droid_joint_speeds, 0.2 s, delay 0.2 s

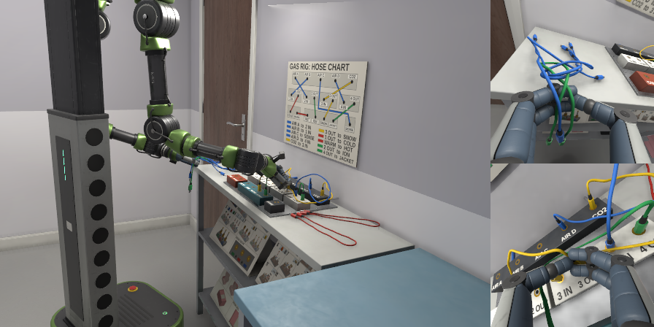R joints 69 -4 87 78 -77 39, 412 -577 920, 71 -36 -61, -64 -67 -36, 0, tips 0 -8 128, 12 3 132, -12 4 128. L joints -28 -19 89 95 -44 7, 414 -54 890, 77 -49 -41, -46 -87 19, 0, tips 0 3 129, 12 -2 131, -12 -3 130. Torso joints 745. Base. Camera -721 -1387 1334, 72 65 -24, 68 -73 3

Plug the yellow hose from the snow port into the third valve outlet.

[0.01, 0.01, -0.05, 0.02, 0.00, -0.05, 1.00, 0.000, 0.000, 0.000, 0.000, 0.000, 0.000, 0.000, 0.000, 0.000, 0.00, 0.00, 0.00, 0.00, 0.00, 0.00, 1.00, 0.000, 0.000, 0.000, 0.000, 0.000, 0.000, 0.000, 0.000, 0.000, -0.001, 0.000, 0.000, 0.00]
